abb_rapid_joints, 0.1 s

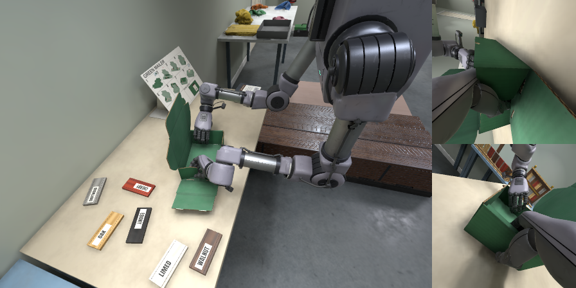R joints 19 -8 81 38 -96 -92, 487 -73 23, 10 15 -98, -14 98 14, 18, tips 15 29 124, 22 62 126, 5 61 125, -12 63 121, -32 67 109. L joints -9 -9 107 33 -59 -113, 467 138 20, 72 8 -69, -9 100 1, 0, tips 16 -42 124, 21 -55 125, 5 -52 126, -11 -49 122, -30 -55 108. Torso joints 494. Base. Camera 199 642 714, 23 -69 -68, -97 -25 -7
T_ROB_R: MoveAbsJ [18.8,-8.5,80.6,37.6,-95.8,-92.3], vmax, fine, tool0;
T_ROB_R: g_MoveTo 18.1;
T_ROB_R: Set_thumb [14.5,28.7,124.4];
T_ROB_R: Set_index [21.8,62.4,125.5];
T_ROB_R: Set_middle [5.0,61.2,125.5];
T_ROB_R: Set_ring [-12.2,63.1,121.5];
T_ROB_R: Set_little [-32.3,67.1,109.2];
T_ROB_L: MoveAbsJ [-9.4,-8.7,107.5,33.0,-58.6,-113.3], vmax, fine, tool0;
T_ROB_L: g_MoveTo 0.0;
T_ROB_L: Set_thumb [15.7,-41.8,124.0];
T_ROB_L: Set_index [21.1,-54.9,125.2];
T_ROB_L: Set_middle [5.0,-51.5,125.6];
T_ROB_L: Set_ring [-10.9,-48.8,122.1];
T_ROB_L: Set_little [-29.7,-54.8,108.5];
Set_torso [494.4];
Set_base [0.0,0.0,0.0];

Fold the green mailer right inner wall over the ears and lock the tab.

T_ROB_R: g_MoveTo 13.2;
T_ROB_R: Set_thumb [14.9,29.5,124.2];
T_ROB_R: Set_index [20.8,57.0,125.5];
T_ROB_R: Set_middle [5.0,55.7,125.5];
T_ROB_R: Set_ring [-12.2,58.2,121.5];
T_ROB_R: Set_little [-31.3,62.7,109.2];
T_ROB_L: MoveAbsJ [-9.5,-8.4,107.1,33.9,-58.2,-114.0], vmax, fine, tool0;
T_ROB_L: Set_thumb [20.5,-77.7,104.0];
T_ROB_L: Set_index [19.1,-34.5,115.1];
T_ROB_L: Set_middle [5.0,-39.9,118.7];
T_ROB_L: Set_ring [-10.9,-44.6,120.2];
T_ROB_L: Set_little [-30.6,-54.4,108.5];
Set_base [-0.2,0.0,0.0];
